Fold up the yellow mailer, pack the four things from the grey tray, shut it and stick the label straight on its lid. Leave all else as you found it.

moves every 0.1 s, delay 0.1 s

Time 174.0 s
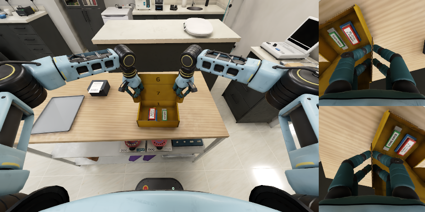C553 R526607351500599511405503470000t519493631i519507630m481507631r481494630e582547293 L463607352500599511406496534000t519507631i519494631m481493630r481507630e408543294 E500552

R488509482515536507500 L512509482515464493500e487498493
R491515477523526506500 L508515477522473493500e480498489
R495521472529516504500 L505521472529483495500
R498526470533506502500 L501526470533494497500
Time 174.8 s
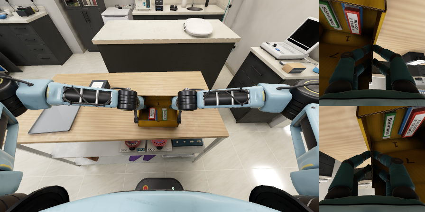C553 R521618338502579561401493513000t519493631i519506630m481507631r481494630e591553289 L467618339500579561401506491000t519507631i519494631m481492631r481506630e398547290 E500552

Re497510501 L500512490t500501500i500499500m500499500r500501500
R500504495 Lt500503500i500497500m500497500r500503500
Lt500505499i500495499m500495499r500504499
Lt500507499i500492500m500492500r500507500
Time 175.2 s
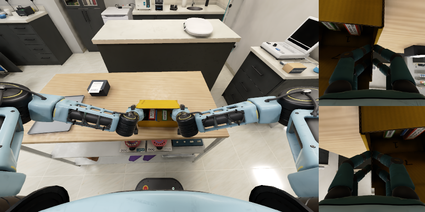C553 R521624334501565576400494506000t519493631i519507630m481507631r481493630e591558288 L467624335502565576400505497001t519510632i519492631m481491631r481509631e398553289 E500552

R500500499500500500500 L500500499t500506499m500495500r500507500
Lt500504499r500505500
L500499498500500501500t500501500r500502500
L499493488498502503500t500499500
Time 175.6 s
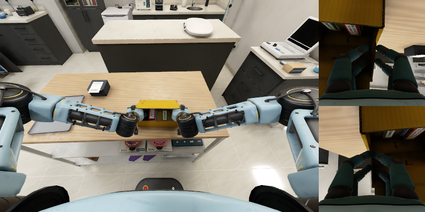C553 R521624334501564576400494506000t519493631i519506630m481507631r481493630e591558288 L467624335502565576400505497016t519517631i519485631m481485631r481516631e398553289 E500552

L498487477496504505500r500499500
L497483470494505505500
L495483471492503504500t500505500i500495500m500494500r500505500e491484493
L488485476489501502500e483484487
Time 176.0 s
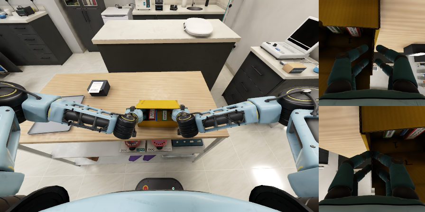C553 R521624334501564576400494506000t519493631i519506630m481507631r481493630e591558288 L466621330501567574400501501016t519516631i519484631m481485631r481516631e396551288 E500552

L477488483486501500500i500494500m500494500r500506500e473482476
L464493491480504495500i500497500
L456495498475508490500
L460490500472517490500
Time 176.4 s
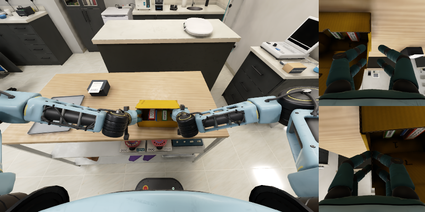C553 R521624334501564576400494506000t519493631i519506630m481507631r481494630e591558288 L460617323502578563400501503026t519521631i519479631m481479631r481521631e388546281 E500552

L471481499473526494500
L490468493479538506500
L504459487486546517500
L512454482492552526500e518467519
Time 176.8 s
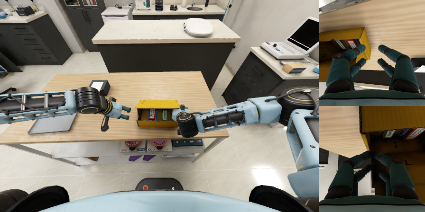C553 R522624335501564576400494506000t519493631i519506630m481507631r481493630e591558289 L450613322519592534404510526027t519521631i519478631m481478631r481522631e377542265 E500552

L517454480495554529500e526464526
L526459481501553529500e533461529
L537468482508549527500e540463531
L550478485516545523500e547465533
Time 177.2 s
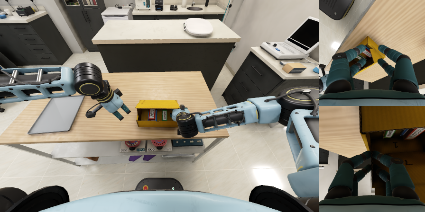C553 R521624334501564576400494506000t519493631i519506630m481507631r481493630e591558289 L454598316507598521435489575027t519521631i519478631m481478631r481522631e383531271 E500552

L559487488521541519500i500501499e555469534
L565493491526537516500t500497499i500507498m500505499r500495499e563472534
L567498494531531513500t500501500i500501500m500499500r500501500e574475532
L567504498541520510500t500498500i500505499m500505499r500495499e594482532
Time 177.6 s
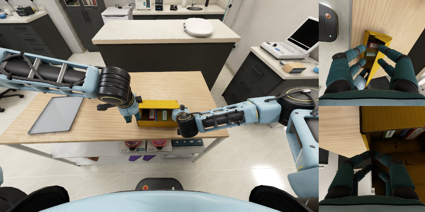C553 R521624334501564576400494506000t519493631i519506630m481507631r481494630e591558289 L471593313497592540482460590025t519521630i519480630m481479631r481522631e400520282 E500552

L564509501546511505500t500501501i500497501m500499501r500501501e609493528
L548509501537505500500
hold
L510501499509501497500
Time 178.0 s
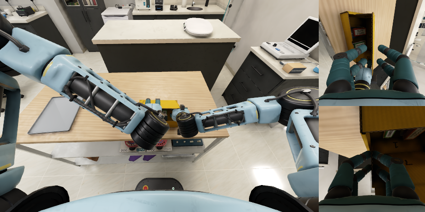C553 R521624334501564576400494506000t519493631i519506630m481507631r481494630e590558289 L491594314499565576503424565024t519521631i519481631m481480631r481520631e431516291 E500552

hold
hold
hold
Rt500521488i500473482m500470480r500527482 L499509506501501499500t500497499i500504499m500504499r500496499
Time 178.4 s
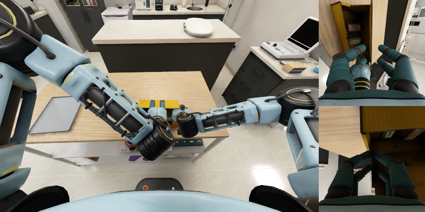C553 R522624334501564576400494506000t519493631i519507630m481507631r481493630e591558288 L494594314501559581501419559026t519521631i519479631m481479631r481521631e436517292 E500552

Rt500523486i500470479m500468477r500530479 L497519513502501499500t500490497i500515495m500516495r500484495
Rm500467476 L497525521503501499500t500497499i500505498m500506498r500494498
L498524524505501500500t500491497i500514495m500514495r500485495
L499516518505500500500t500499502i500499503m500500503r500500503
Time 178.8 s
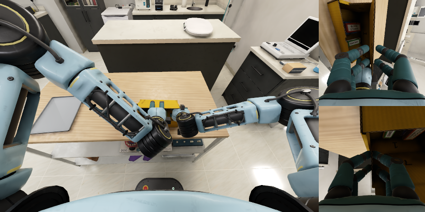C553 R521624334501564576400494506000t519494630i519506630m481506631r481494630e591558288 L493599317502557582501418557011t519515629i519488628m481489629r481512629e437519293 E500552

L499509509504500500500m500499503r500506503
Lt500500502i500498503m500498503
Rt500517490i500476485m500474483r500524485 L499500499502500500500t500497501i500502501m500503501
Rt500506497i500491496m500490496r500509496 L500499499502500500500t500495500i500504500
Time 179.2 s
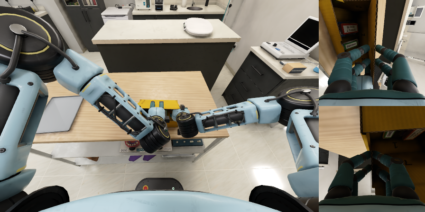C553 R521624334501564577400494506000t519494630i519506630m481506631r481494630e590558288 L493603322502553585501415553009t519513631i519488631m481489631r481515631e439522295 E500552

R499498497t500499500i500501500m500501500r500499500 L500499499503500500500t499500500i500504500m500505500r500501500
R500493487498498497500t500497500i500503500m500503500r500497500 Lt500501500i500504500m500504500
R501486475496497495500t500496500i500505500m500505500r500495500 L499500499502500500500i500504500
R501482468493497495500t500493500i500508500m500507500r500493500 Lt500492497i500507496m500508496r500490496
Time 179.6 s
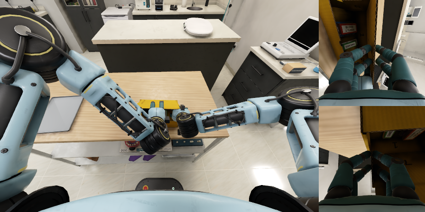C553 R521623333501565576400495506001t519491631i519508631m481509631r481492631e591557288 L493603322502551586501414551004t518512631i519492631m481494631r481517631e440523295 E500552

R503482468491498497500t500494500r500493500 Lt500483492i500519489m500520488r500477489
R514485476488499498500t500491500i500509500m500509500r500491500 L499499499501500499500t500476487i500528480m500530478r500467481
R526489483485499500500t500495500m500506499 Lt500476487i500527480m500530477
R539494492478495507500t500495500i500506500m500506499r500494500 Lm500530477
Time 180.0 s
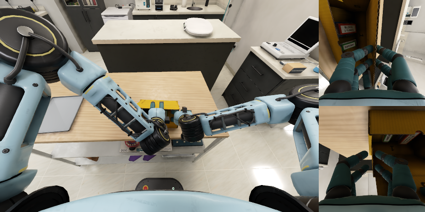C553 R523618324501571570400499503017t519483631i519516631m481516631r481484631e594554286 L493603322503550586502414550000t518510630i519497629m481496630r481510629e440523295 E500552

R545495500473492514500t500500501i500499500m500499500r500500501 Li500526481
R542486512473493517500t500505499i500492498m500492498r500507498 L500499498500500500500
R531474523478497515500t500503500i500498500m500498500r500502500e524482465
R511469536486502507500t500507498i500491497m500491497r500510497
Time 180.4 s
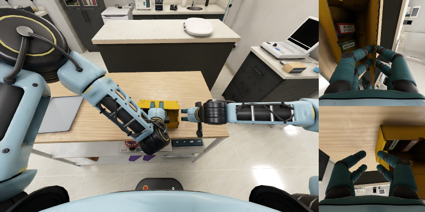C553 R536617322489587548401489498021t519481631i519518630m481518630r481481631e610549269 L493603322503550587501413550000t518510630i519498628m481497630r481510629e440523295 E500552

R492473545491504498500t500499500i500502501m500502501r500498501
R474485551493504491500
R462496553494502488500t500497501 L498500500501500499500
R454505552494501488500m500503501r500498501 L499500500506500499500
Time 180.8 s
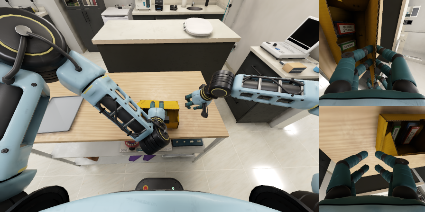C553 R537609336488593535401486502016t519483630i519515630m481515630r481484630e606543275 L493602322503550587502413550000t518510630i519498628m481497630r481510629e439523295 E500552

R450511549495500489500e425501551 L499499501511500499500
R447518543497500493500e425508542 L499498503515500499500
R445523538498500496500e429515531 L500497503516500499500
R444527534e429523524 L499497503516500499500
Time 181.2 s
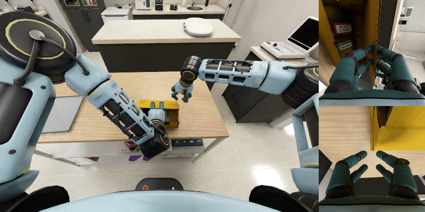C553 R523611352499596528400499503019t519482631i519517631m481518631r481482631e583542292 L493602323503542591501409542000t518510630i519498628m481497630r481510629e444524295 E500552

R443529534500500500500e426527517 L500497502516500499500
R443530534500500500500 L500497501512500499500i500525483m500529479
R446528532
R461520521500500500500 Li500524483r500471481
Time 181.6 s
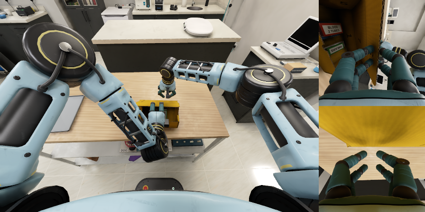C553 R505620364501597525400500503019t519482631i519517631m481518631r481482631e559550299 L493601324503526596501404526000t518510631i519498628m481497629r481511630e450527295 E500552

L499499499
hold
hold
hold
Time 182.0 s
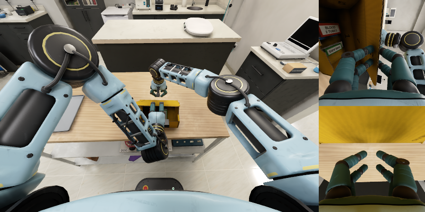C553 R495625370501597525400500503019t519482631i519517631m481518631r481482631e543556298 L494601324503524597500403524000t518510631i519498628m481497629r481511630e451527294 E500552

R501500499501500500500
R500500499
hold
Lt500476486i500523484r500470480
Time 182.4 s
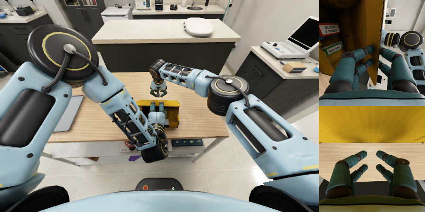C553 R495625370500597525400500503019t519482631i519517631m481518631r481482631e543556298 L493601324503524597500403524000t518511631i519498628m481497629r481511630e451527295 E500552

L499499499
hold
hold
L499500499
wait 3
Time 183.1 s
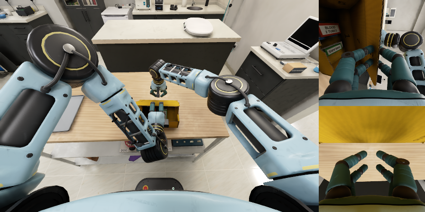C553 R495626370500597526400500503019t519482631i519517631m481518631r481482631e543556298 L493601324503524597500403524000t518510631i519498628m481497629r481511630e451527295 E500552

R500503495 Li500523485m500528480
R499506491
R499509487
R499510487
R500507490 Le484516509
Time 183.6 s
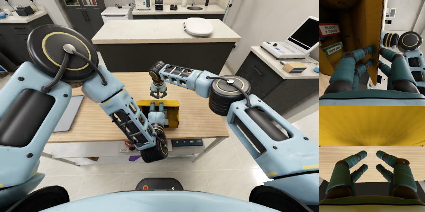C553 R495627368501597526400500503019t519482631i519517631m481518631r481482631e544557298 L493601324503524597500403524000t518510631i519498628m481497629r481511630e451527295 E500552

L500499499e467535515
Le453550518
Ri500501500 Le451560513
Re497502500 Le453564506
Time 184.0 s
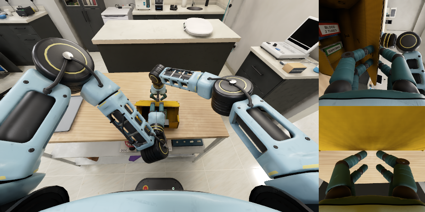C553 R495629367500597526400499503019t519482631i519517631m481518631r481482631e546557299 L493601324503525597501403525000t518510631i519498628m481497629r481511630e443536299 E500552

Li500522486r500469479e456567499
Ri500502501 Le460565493
Le465566486
Le469565480
